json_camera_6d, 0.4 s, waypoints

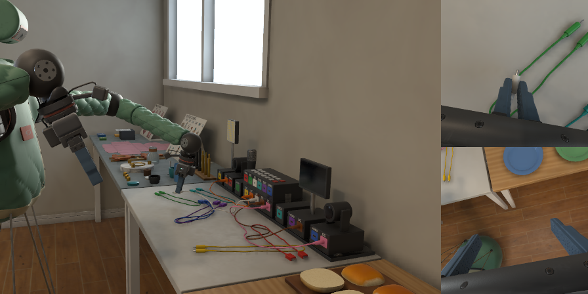R -253 47 857, 38 88 30, 36 16 -92, 110. L -176 180 1833, -26 94 20, 15 -16 97, 11. Base. Camera 549, 2 -99 -17
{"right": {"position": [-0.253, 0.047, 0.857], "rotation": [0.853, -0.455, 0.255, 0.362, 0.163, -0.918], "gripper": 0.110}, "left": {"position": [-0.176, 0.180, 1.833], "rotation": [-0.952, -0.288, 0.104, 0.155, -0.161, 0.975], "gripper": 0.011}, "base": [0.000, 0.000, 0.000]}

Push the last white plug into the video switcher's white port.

{"right": {"position": [-0.253, 0.048, 0.857], "rotation": [0.853, -0.455, 0.256, 0.362, 0.163, -0.918], "gripper": 0.110}, "left": {"position": [-0.137, 0.153, 1.813], "rotation": [-0.862, -0.220, -0.457, -0.431, -0.157, 0.888], "gripper": 0.000}, "base": [0.000, 0.000, 0.000]}
